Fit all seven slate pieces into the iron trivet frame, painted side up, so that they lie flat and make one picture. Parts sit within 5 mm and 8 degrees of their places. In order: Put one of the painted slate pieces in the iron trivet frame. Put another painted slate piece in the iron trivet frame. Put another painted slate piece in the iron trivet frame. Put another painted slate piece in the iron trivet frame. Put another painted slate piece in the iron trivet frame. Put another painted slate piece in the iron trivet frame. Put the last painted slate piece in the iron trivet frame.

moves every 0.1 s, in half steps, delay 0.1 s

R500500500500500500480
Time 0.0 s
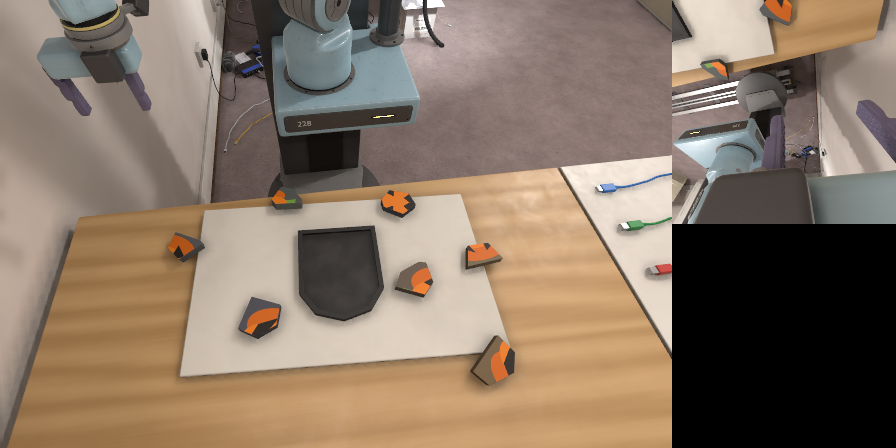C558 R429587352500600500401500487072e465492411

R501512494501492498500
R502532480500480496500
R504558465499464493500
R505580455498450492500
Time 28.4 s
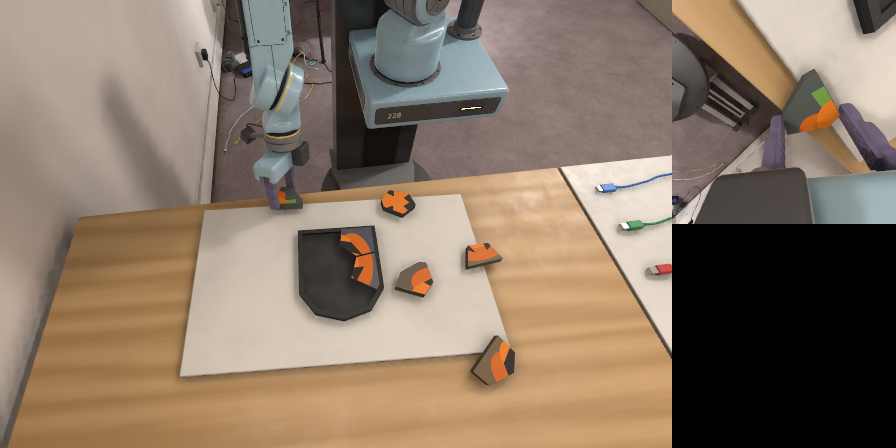C558 R474644359503595470464473411055e479517399

hold
hold
hold
R500472500
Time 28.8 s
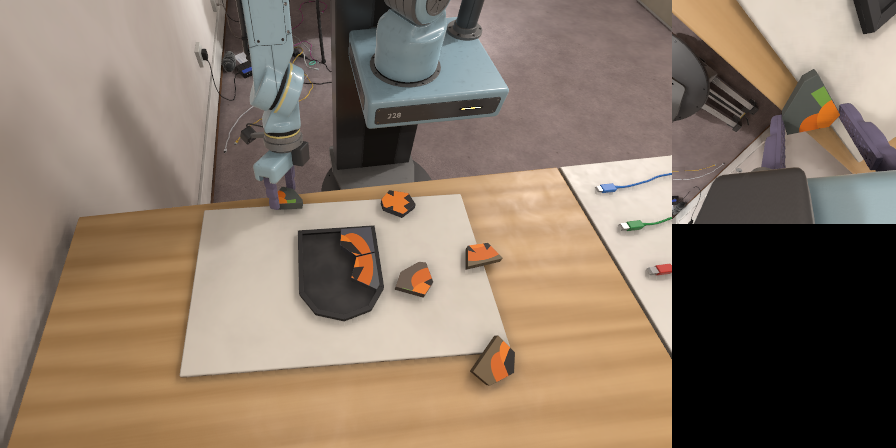C558 R474644359503595470464473411055e479517399

R502446497500504500500
R511446481502518497500
R526464458506534490500
R541476431511554485500
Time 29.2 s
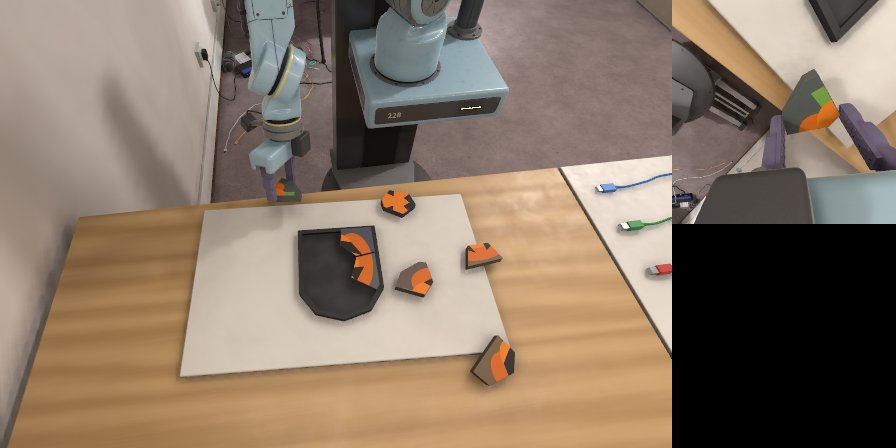C558 R476634356502596471455475414055e479513407

R554482413514570483500
R562488404514576483500
R562492404513580485500
R561496406514578487500
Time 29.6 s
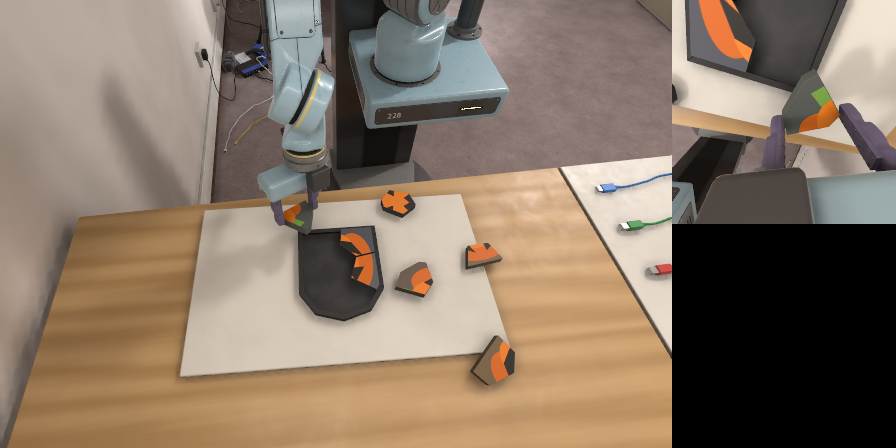C558 R488631337501598481415491448055e487513396

R563500402516580488500
R560506403514580492500
R557508408515578495500e562542423
R552510417514572496500
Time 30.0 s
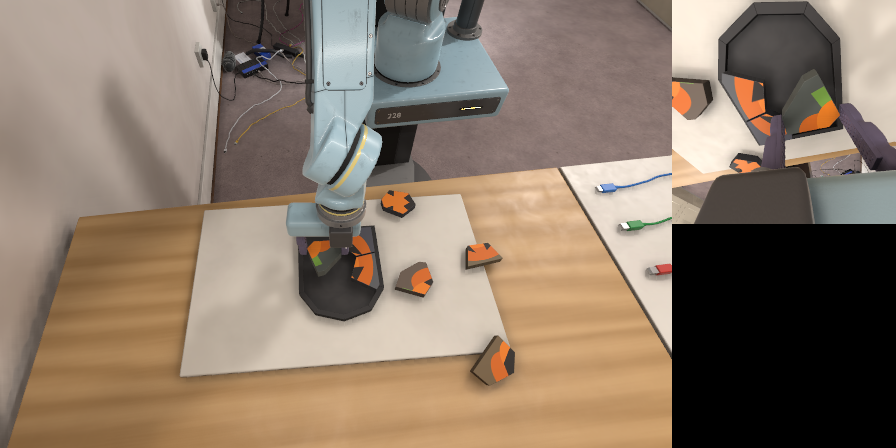C558 R501632316500600492400501507055e502519377

R546512427510562499500
R535512446507544499500
R522510466504528500500
R509506484500514500500
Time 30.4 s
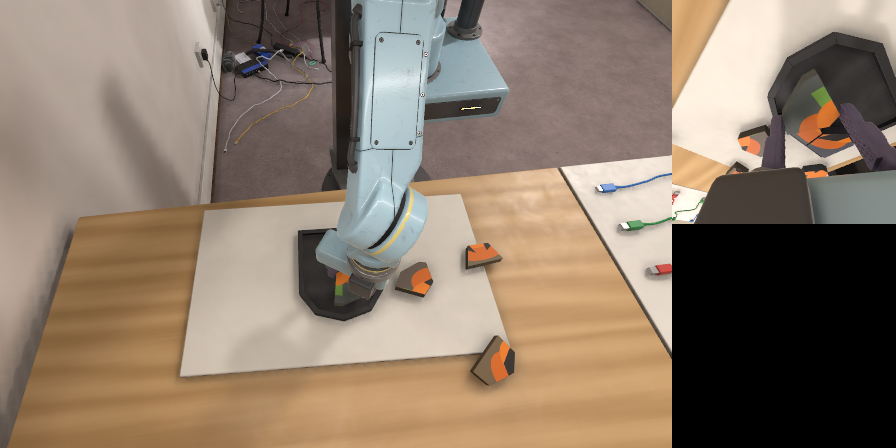C558 R510634302500600500412500547055e513528364

hold
R498498499500500500500
hold
hold
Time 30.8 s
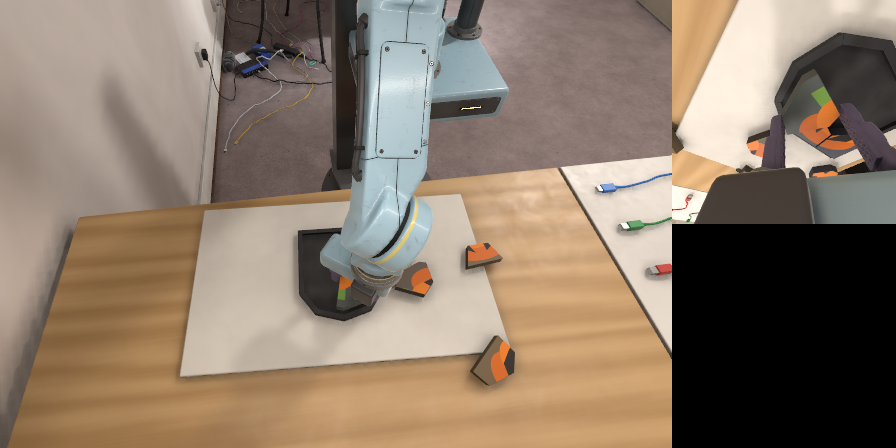C558 R511635300500600500414500550055e515530363

R499504502
R496510502502500501500
R497514501
R500514500
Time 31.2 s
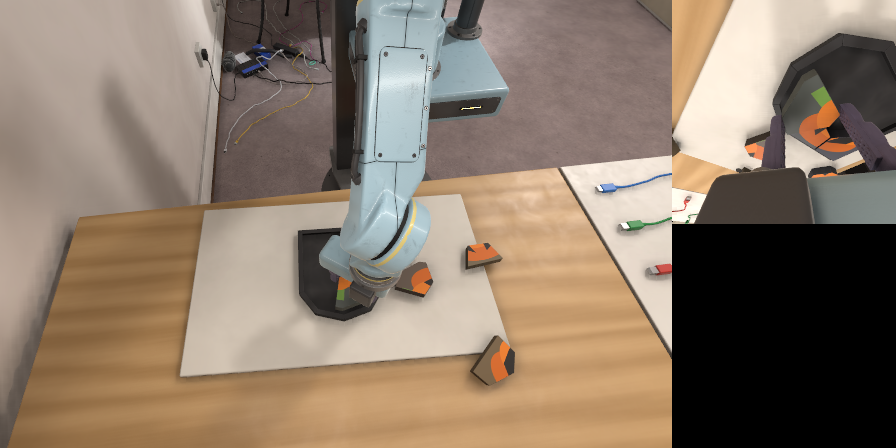C558 R511636301499600501414499550055e515531362

R502514501
R503512499
R504508498
R504506498
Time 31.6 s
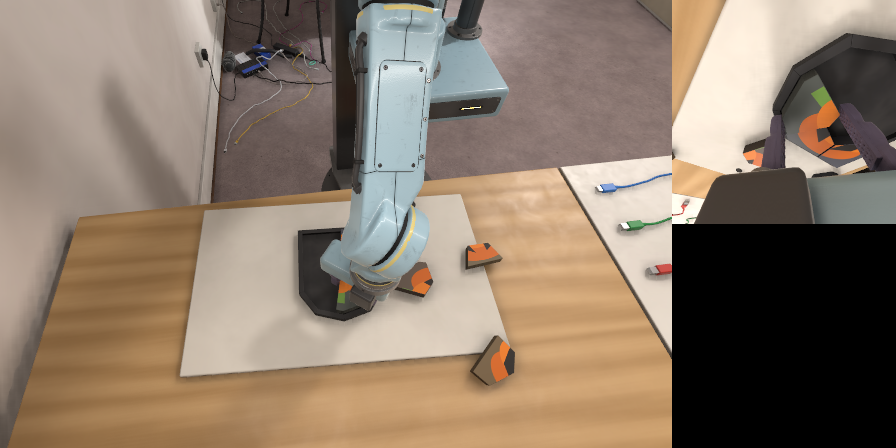C558 R511639301499600501414499550055e515533361

hold
hold
hold
R500500500500500500510
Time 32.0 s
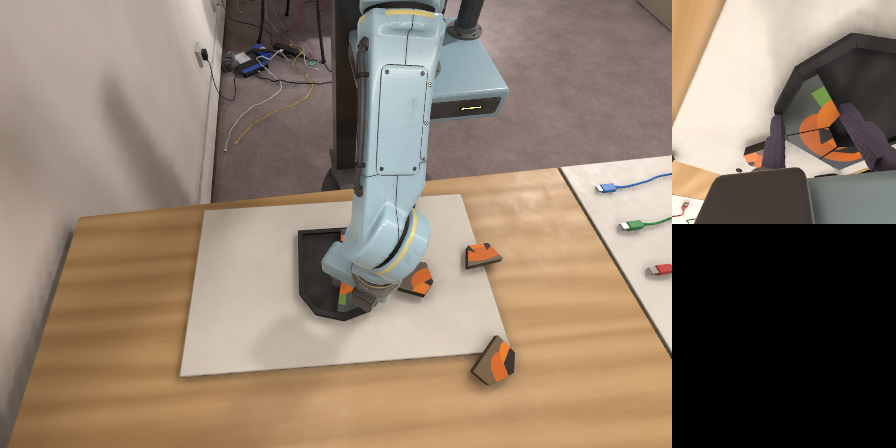C558 R511640300499600501414499550055e515533360

R501500498500500500505
hold
hold
hold
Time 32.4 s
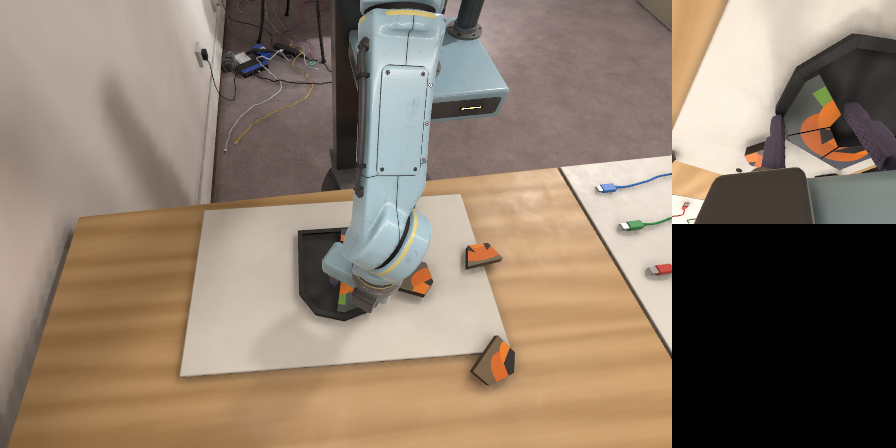C558 R512640300499600501414499550060e515533360

hold
R502488501
R506476497500502500493
R524476486502502501500
